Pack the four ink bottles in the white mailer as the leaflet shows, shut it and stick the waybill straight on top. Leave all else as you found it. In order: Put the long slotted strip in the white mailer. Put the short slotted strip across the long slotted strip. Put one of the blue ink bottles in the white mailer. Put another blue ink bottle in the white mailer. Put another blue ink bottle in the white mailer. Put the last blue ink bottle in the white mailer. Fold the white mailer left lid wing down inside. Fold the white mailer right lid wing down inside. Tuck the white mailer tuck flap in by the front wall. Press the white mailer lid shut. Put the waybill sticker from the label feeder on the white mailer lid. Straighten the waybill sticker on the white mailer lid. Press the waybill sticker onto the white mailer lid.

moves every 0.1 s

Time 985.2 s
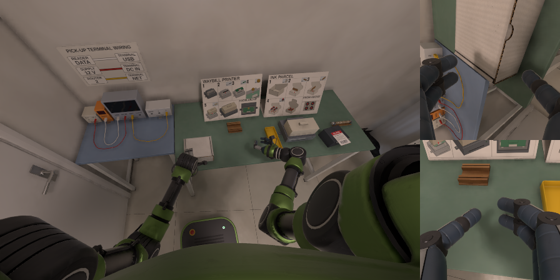C559 R571706371476556579596501529020t500481645i512517647m488518647e556656260 L469713346489569572521572434081t500550646i512452647m488452647e442657236

L437483498508484489500
L434485498508483489500
L433486499508482489500
L433488499508482489500
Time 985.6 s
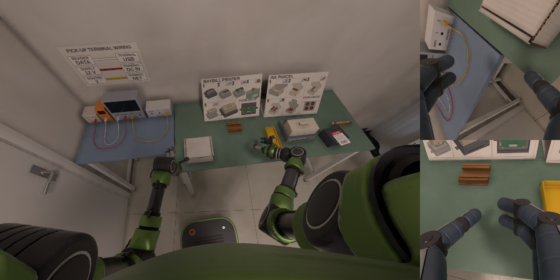C559 R571706371476556579596501529020t500481645i512517647m488518647e557656260 L446708346483564575544573448085t500551646i512450647m488450647e442656227

L433490499508482488500
L433494498508481488500
R500499499 L432496498508481488500
L433498499508482489500
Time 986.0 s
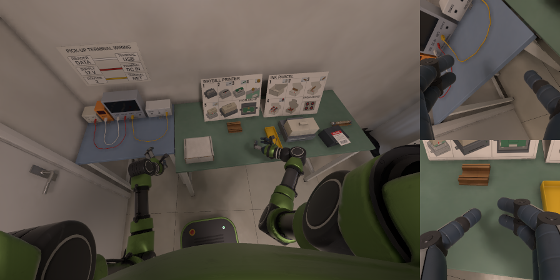C559 R571706371476556579596501529020t500481645i512517647m488518647e557656260 L422705346475560576564569467085t500551645i512450647m488450647e446656225

L435499499508482489500
L441500499507484490500
L449501499506486491500
L460501499504489494500
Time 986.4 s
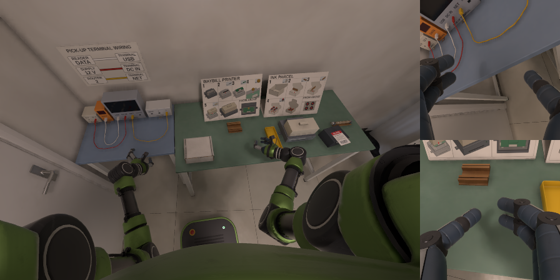C559 R571706371476556579596501529020t500481645i512517647m488518647e557656260 L401705346468557576578562486085t500551646i512450647m488450647e446657230

L472501499503492496500
L484500499502495498500
hold
hold
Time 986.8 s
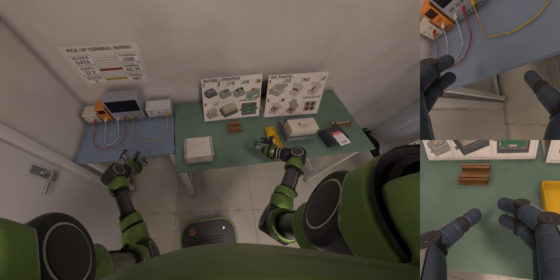C559 R571706371476556579596501529020t500481645i512517647m488518647e557656260 L393705345465556575581559494085t500551645i512450647m488450647e446657233

hold
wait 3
L501500499
hold
hold
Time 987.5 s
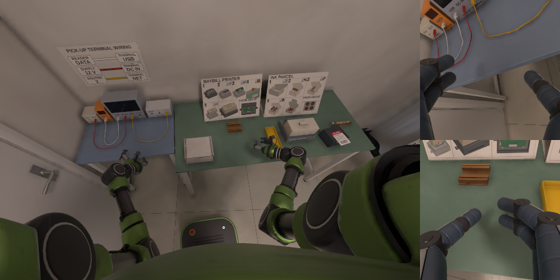C559 R571706371476556579596501529020t500481645i512517647m488518647e557656260 L393705345465556575581559494085t500551646i512450647m488450647e446657232

hold
hold
B500495500
B500487500
B499477500
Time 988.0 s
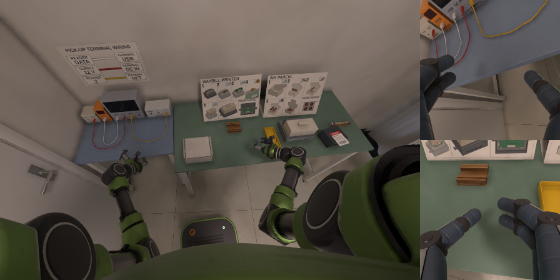C559 R572705371476556579596500529020t500481645i512517647m488518647e558656260 L394706346465556575581558494085t500551645i512450647m488450647e447657233

R504501500500500500500 L504498499 B499469500
B499460500
B499452501
L502499499500500500500 B498446501
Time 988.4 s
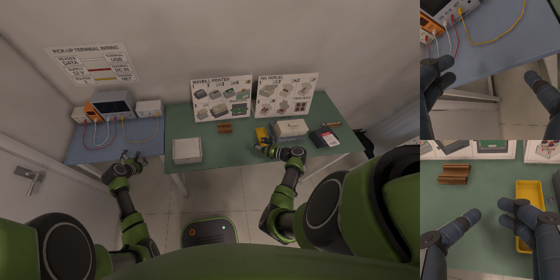C559 R572705371476556579596500529020t500481645i512517647m488518647e555656260 L394706345465556575581559494085t500551645i512450647m488450647e444657232

B498442500
L500499499 B498438500
B498435500
B498434501
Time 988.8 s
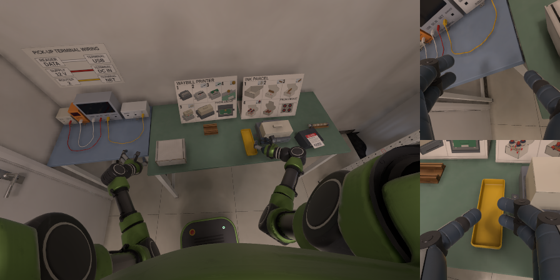C559 R571705371476556579596500529020t500481645i512517647m488518647e554656260 L393706345465556575581559494085t500551646i512450647m488450647e443657232

B498434500
B498436500
B498439500
B499444501
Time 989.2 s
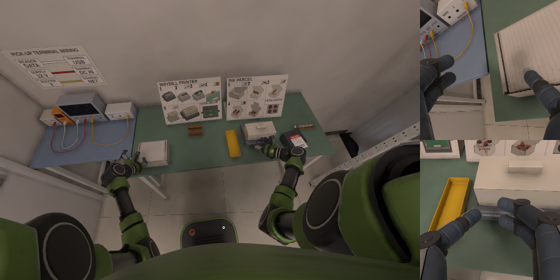C559 R571706371476556579596500529020t500481645i512517647m488518647e553656260 L393705345465556575581559494085t500551645i512450647m488450647e442657232

B499449501
B499456500
B498464500
B499473500
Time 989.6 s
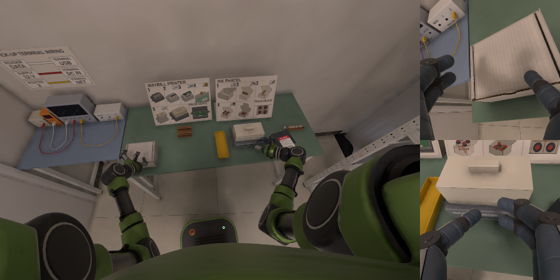C559 R570706371476556579596500529020t500481645i512517647m488518647e554656260 L392705345465556575581559494085t500551645i512450647m488450647e443657232

B499481500
R497498498 B500491500
hold
hold
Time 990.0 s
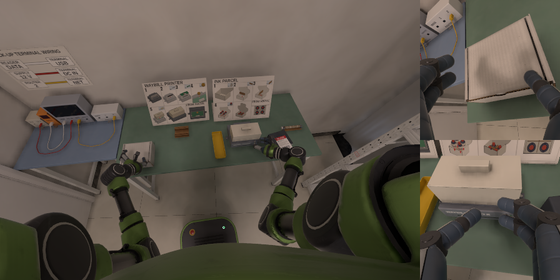C559 R570706371476556579596500529020t500481645i512517647m488518647e556656260 L392705345465556575581559494085t500551645i512450647m488450647e445657233

hold
hold
hold
R507501497502498497500t500499500i500502500m500501500
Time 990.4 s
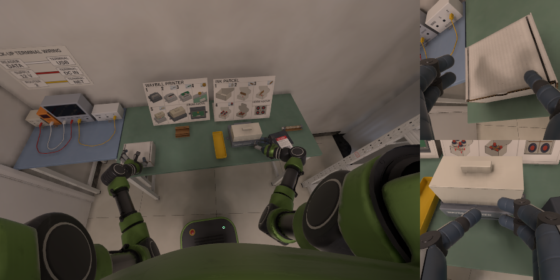C559 R571706371476556579596500529020t500481645i512517647m488518647e557656260 L393706345465556575581559494085t500551646i512450647m488450647e446657232

R511502496504496493500
R516504494506494488500i500501500
R519504492508493485500m500501500
R522506491509492483500
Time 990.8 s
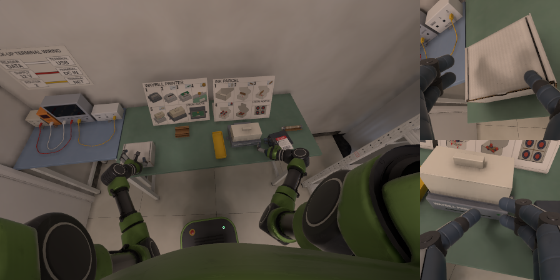C559 R577707369478553582592484535022t500480645i512519647m488519647e557656260 L393706345465556575581559494085t500551645i512450647m488450647e446657232

R525506490510492483500
R526506491510492482500
R526506491509492482500
R526506491509491482500
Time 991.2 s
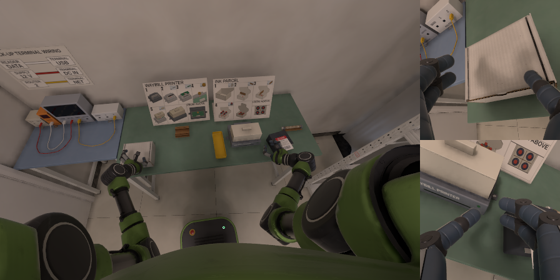C559 R586709367480547586582460541022t500480645i512519647m488519647e558656260 L393705345465556575581559494085t500551646i512450647m488450647e446657233

R525506491509491482500
R526506491510491481500
R525506491510492481500
R526506491510492481500
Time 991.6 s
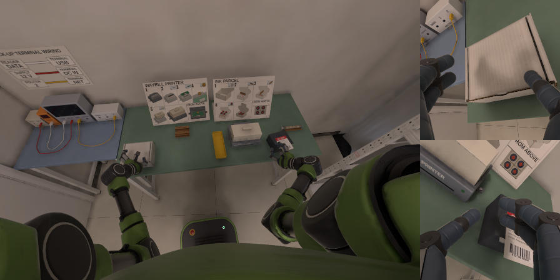C559 R596712364480540589566438543022t500480645i512519647m488519647e560656261 L393705345465556575581559494085t500551645i512450647m488450647e446657232

R526507490510492482500
R526507490510491482500
R526506490509491482500
R526506491509492481500
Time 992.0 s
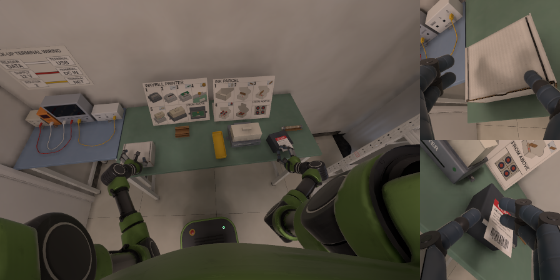C559 R605714361478533592545420540022t500480645i512519647m488519647e563656262 L393705345465556575581559494085t500551646i512450647m488450647e446657233

R526506491509492481500
R526506491510492482500
R526506491510491482500
R526506491510491482500
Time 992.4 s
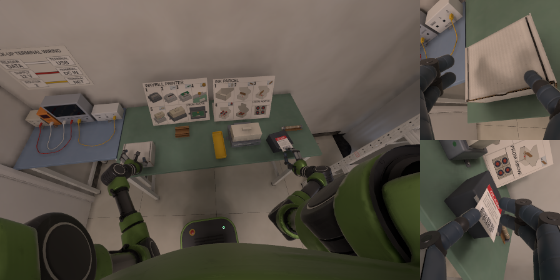C559 R614716358475527593522408532022t500480645i512519647m488519647e566655264 L393705345465556575581559494085t500551645i512450647m488450647e446657233

R525506491509492482500
R524506492509493483500
R521505493508493485500
R517503494506495488500
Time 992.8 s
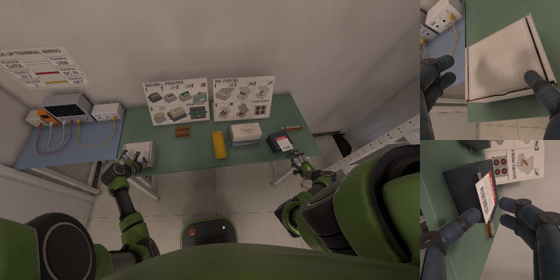C559 R622718356471522593500403523022t500480645i512519647m488519647e572654265 L393705345465556575581559494085t500551645i512450647m488450647e445657233

R512502495504496491500
R506501496502498495500
hold
R500499499
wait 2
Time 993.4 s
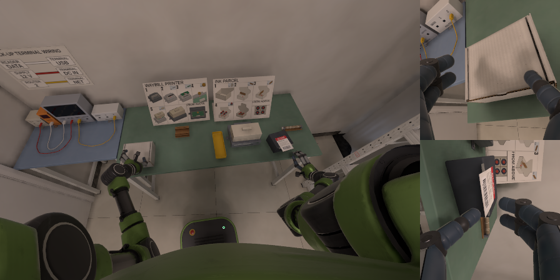C559 R625719355470521593494402520022t500480645i512519647m488519647e574653266 L393705345465556575581559494085t500551646i512450647m488450647e445657233

R497505506
R495510512
R494513517
R494513518
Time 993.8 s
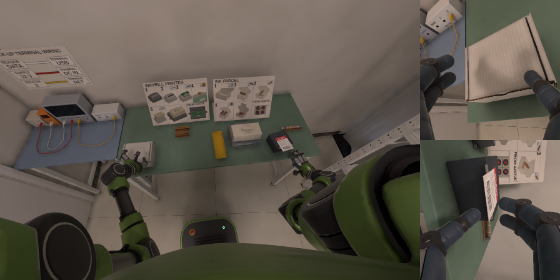C559 R624722359470521593494402520022t500480645i512519647m488519647e576652268 L393705345465556575581559494085t500551645i512450647m488450647e445657233

R494508519
R493504518
R494500516
R494500513
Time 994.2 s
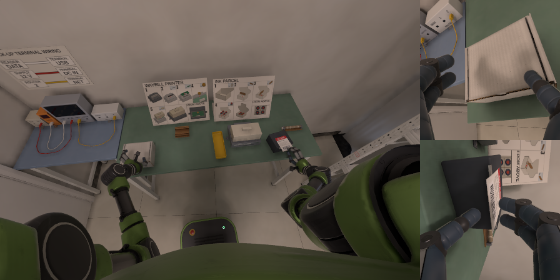C559 R621724365470521593494402520022t500480645i512519647m488519647e578651272 L393705345465556575581559494085t500551645i512450647m488450647e445657232

R496499509
hold
hold
Rt500503500i500496500m500496500
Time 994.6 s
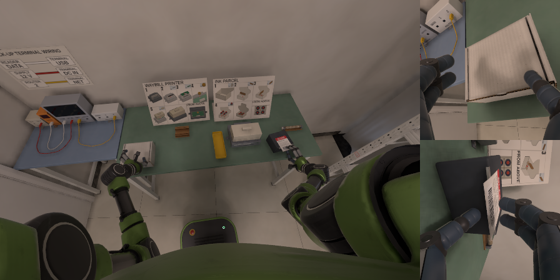C559 R621724368470521593494402520022t500480645i512519647m488519647e579650274 L393705345465556575581559494085t500551646i512450647m488450647e446657232

Rt500504500i500495500m500495500
Rt500504500i500495500m500495500
Rt500504500i500495500m500495500
Rt500504500i500495500m500495500
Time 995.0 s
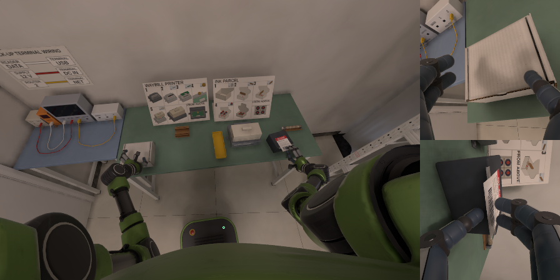C559 R621724368470521593494402520013t500484645i512514647m488514647e579650274 L393705345465556575581559494085t500551645i512450647m488450647e445657232

Rt500504500i500495500m500495500
Rt500504500i500495500m500495500
Rt500504500i500495500m500495500
Rt500504501i500495500m500494500
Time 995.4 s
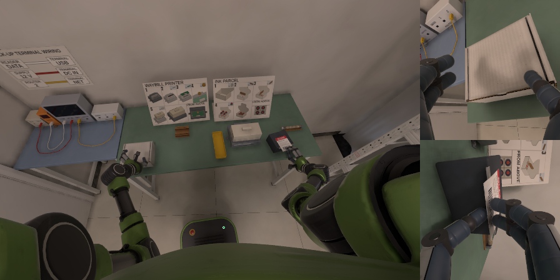C559 R621724368470521593494402520002t500489645i512508647m488508647e579650274 L393705345465556575581559494085t500551645i512450647m488450647e445657232

Rt500504501m500496500
Rt500505500i500499499m500499499
Rt500506497i500494497m500494497
Rt500511494i500489495m500489495
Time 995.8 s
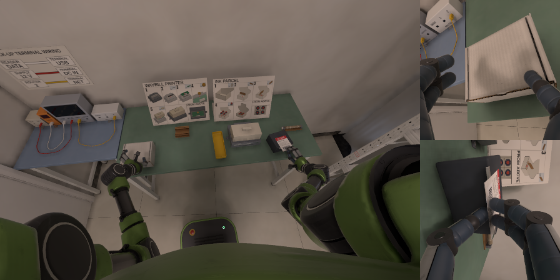C559 R621724368470521593494402520000t500492646i512507647m488508647e579650274 L393705345465556575581559494085t500551645i512450647m488450647e445657233

Rt500514491i500485493m500485493
Rt500514492
Ri500487494
R500499498m500487494 L499499498500501500500
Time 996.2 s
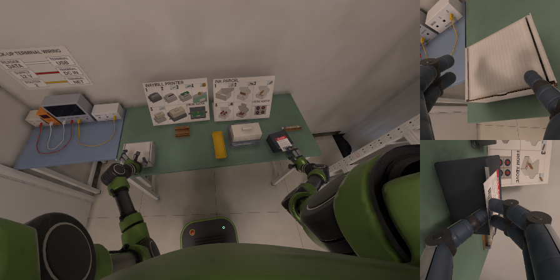C559 R621724368470521593494402520000t500493645i512506646m488506647e579650274 L393706345465556575581559494085t500551645i512450647m488450647e446657232

R500493497 L498499493500504500500
R501485495 L496500486500509500500
R501477493 L493500478499514500500
R502471490 L491500472499518499500
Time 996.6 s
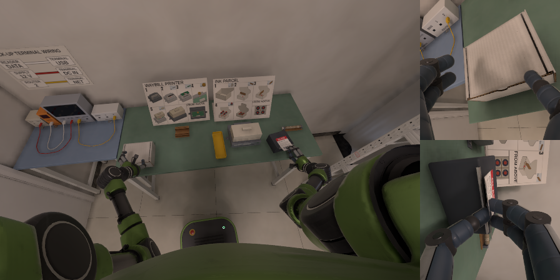C559 R621720367470521593494402521000t500493644i512505646m488505646e576652271 L392706341472556578580559486085t500551645i512450647m488450647e446657232

R502465489 L490499471499518499500
R499463488501499500500 L491500473499517499500
R486469488501496500500 L493500479499514500500
R470478487501492500500 L495500485499510500500
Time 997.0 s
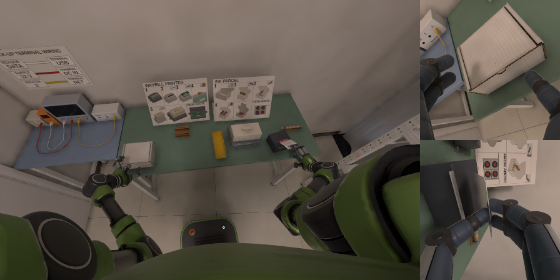C559 R620708364469521593494402520000t500493644i512505646m488505646e570654266 L390706333489557581576558469085t500551645i512450647m488450647e446657234

R454489487501489500500 L497500492
R444495486501486500500
R439499485501485500500
R438500485501485500500t500512494
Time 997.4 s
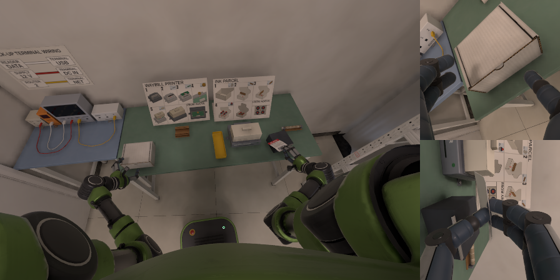C559 R602706359455521587490402519000t500493644i512505646m488505646e561656260 L389706331493558581574558466085t500551645i512450647m488450647e445657235

R437500485500485500500
R437500486500485500500
R438500486500484501500
R441501486501485501500
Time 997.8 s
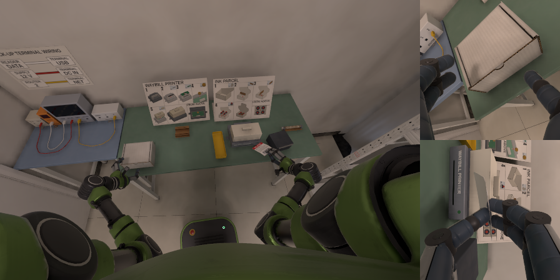C559 R580706353440522577487402517000t500493644i512505646m488505646e552657253 L389706331493558581574558466085t500551645i512450647m488450647e445657235

R448500487501487501500
R455500489501489500500
R466500491500491500500
R475500493500493500500
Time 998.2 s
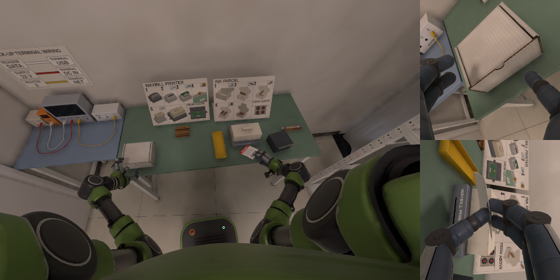C559 R562706349430521568485402515000t500493644i512505646m488505646e548657247 L390706331493558581574558466085t500551645i512450647m488450647e445657235

R487500496
hold
R499500499
hold
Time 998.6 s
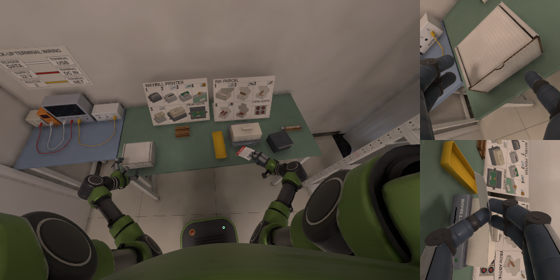C559 R559707349427521566485402514000t500493644i512505646m488505646e548657246 L389706331493558581574558466085t500551645i512450647m488450647e445657235

hold
B500502500
B500508500
Rt500511495i500487494m500487494 B501517500
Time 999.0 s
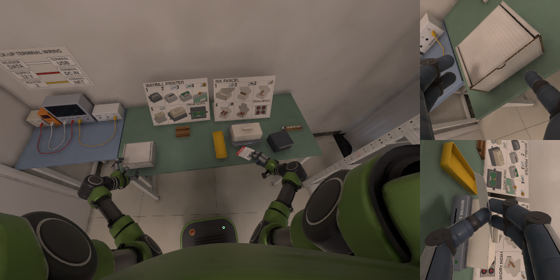C559 R558707348427521566485402514000t500493644i512505646m488505646e547657246 L389705331492558581574558466085t500551645i512450647m488450647e445657235

B501526500
L496501498500501499500 B501535500
B501543500
B502550500
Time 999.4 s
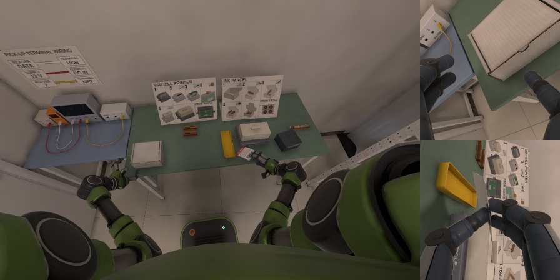C559 R558707348427521566485402514000t500493644i512505646m488505646e549657246 L389706330493558581574557465085t500551645i512450647m488450647e447657235

B502555501
B502559501
B502563500
B502566500
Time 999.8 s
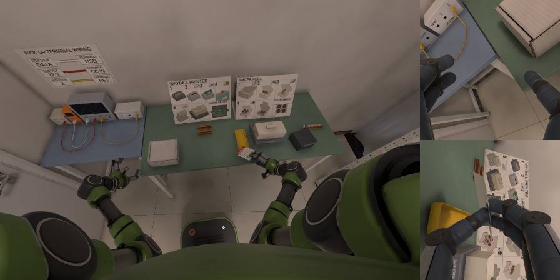C559 R559707348427521566485402514000t500493644i512505646m488505646e551657247 L389705331493558581574557465085t500551645i512450647m488450647e448657235

B502568500
B502567501
B502566500
B502563500
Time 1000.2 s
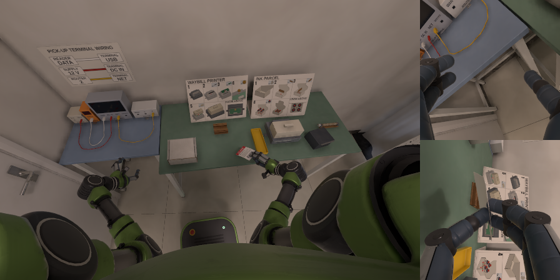C559 R559706349428521566484402514000t500493644i512505646m488505646e552657247 L390706331494558581574557465085t500551645i512450647m488450647e449657236

B502560500
B502555501
B501549500
B501541500
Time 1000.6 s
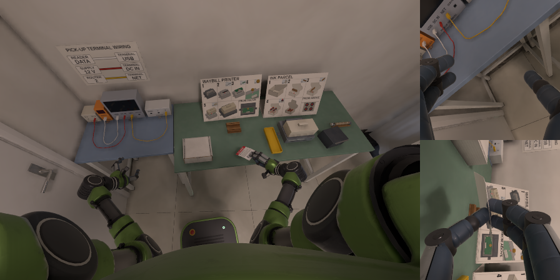C559 R559706348428521566484402514000t500493644i512505646m488505646e551657247 L390706331494558581574557465085t500551645i512450647m488450647e449657235

B501534500
B501526500
B500517500
B500508500
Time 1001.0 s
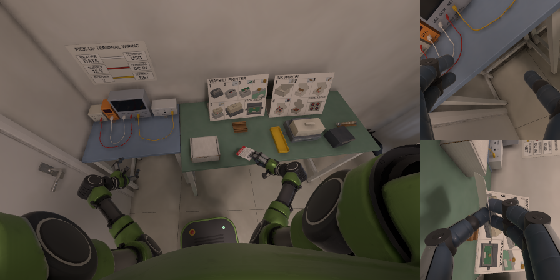C559 R560706349428521566484402514000t500493644i512505646m488505646e550657247 L391706331494558581574557465085t500551645i512450647m488450647e447657235

hold
hold
hold
hold
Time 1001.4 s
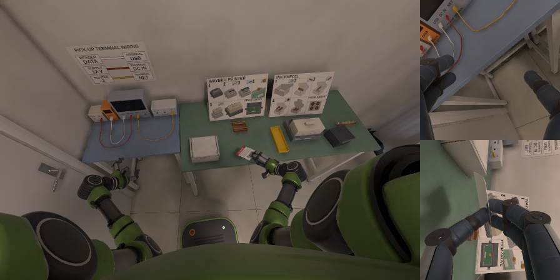C559 R558707349427521566485402514000t500493644i512505646m488505646e547657246 L389705331493558581574557465085t500551645i512450647m488450647e444657235

L498500499
hold
hold
hold
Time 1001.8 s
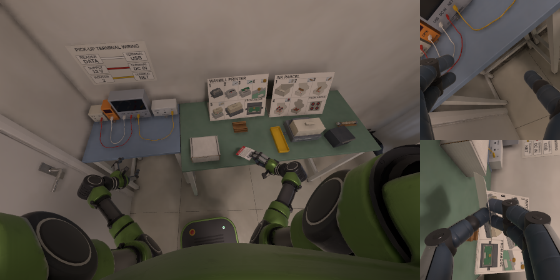C559 R559707349428521566485402514000t500493644i512505646m488505646e548657247 L390706331494558581574557465085t500551645i512450647m488450647e445657235

hold
R496495506 L509494503501504501500
R489491513 L517488507502508503500
R477488519 L527481513503514505500
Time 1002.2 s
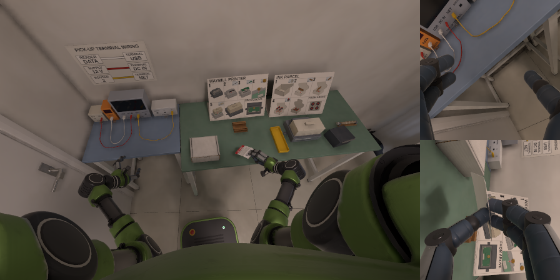C559 R556705351427521566485402514000t500493644i512505646m488505646e548657247 L393703332497557582571559461085t500551645i512450647m488450647e445657235

R468488521500502500500 L534478516504517506500
R460491518500508500500 L539478519505520506500
R456495514500515500500 L541480520506521506500
R452499509500519500500 L542483520506522506500
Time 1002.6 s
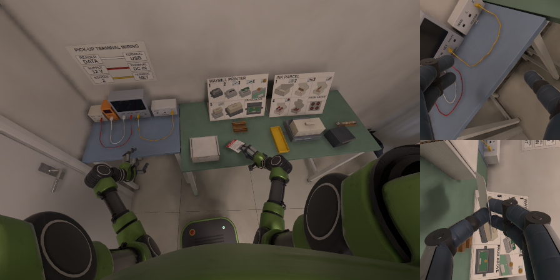C559 R542702358435522573486402516000t500493644i512505646m488505646e548656242 L407696339513553584555567450085t500551645i512450647m488450647e445657234

R450500506501521500500 L542485520506522507500
R447502504501521500500 L542489520505521507500
R444504504501521500500t500510496i500487493m500487493 L542491521505521507500
R441505504501520501500 L542493521505521507500
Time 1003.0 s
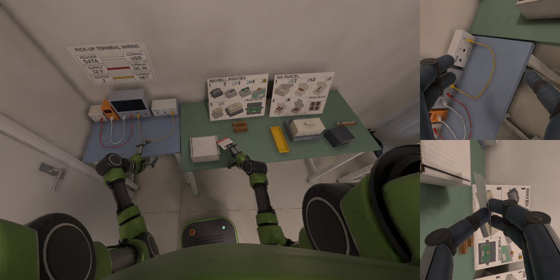C559 R524704361456522587490402519000t500493644i512505646m488505646e553655233 L422692348530549582534574443085t500551645i512450647m488450647e443657237

R439506503501519501500 L542493522506522507500
R438506503501518501500 L542495521506522506500
R440505502501517500500 L542495522505522506500
R447504502501515501500 L542496521505521507500
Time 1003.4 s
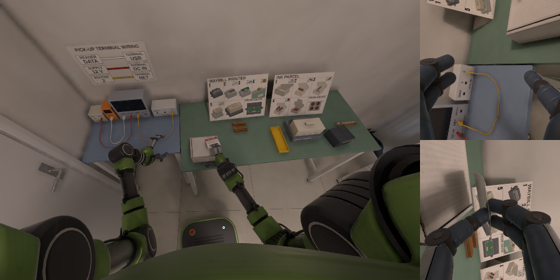C559 R503706362476521595494402520000t500492645i512504646m488505646e559656240 L438690355547547574512580441085t500551645i512450647m488450647e440657243

R456503501500513501500 L542495521505521507500
R467502500500509501500 L543495521505521507500
R476502500500507500500 L543495521505521507500
R487501500 L543495521506522507500
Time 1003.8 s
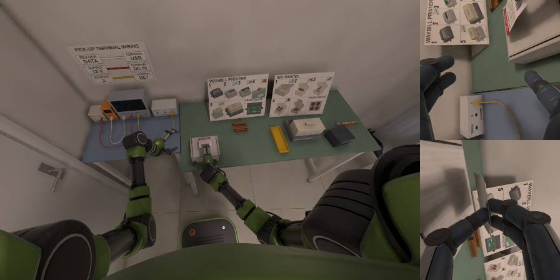C559 R491707362488520597497402520000t500492645i512504646m488505646e555657250 L453689363561548563490584446085t500551645i512450647m488450647e440656252

L543496521506522507500
L543497522505521507500
L543499522505521507500
L543501522505521507500
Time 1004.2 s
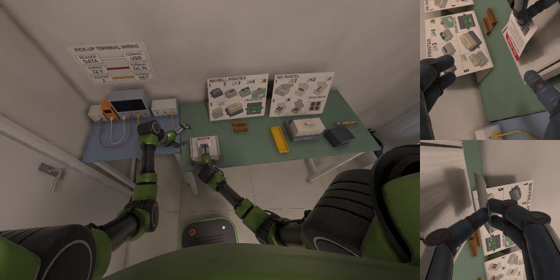C559 R491707363488521597497402520000t500492645i512504646m488505646e554657251 L468689371572550549470585457085t500551645i512450647m488450647e440653264

L543503521505521507500
L543507522505521507500
L543510521505521507500
L540513520505519507500
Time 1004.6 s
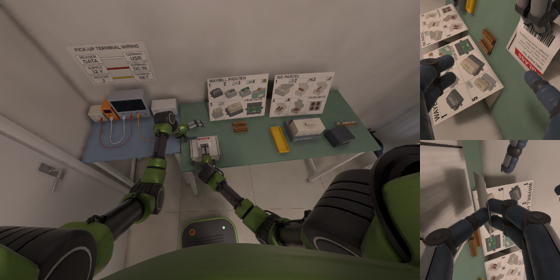C559 R491707363488521597497402520000t500492645i512504646m488505646e554657251 L484692379578554532453584472085t500551645i512450647m488450647e444647277

L536513518505517506500
L528511514504514505500
L520508509503510504500
L511505504
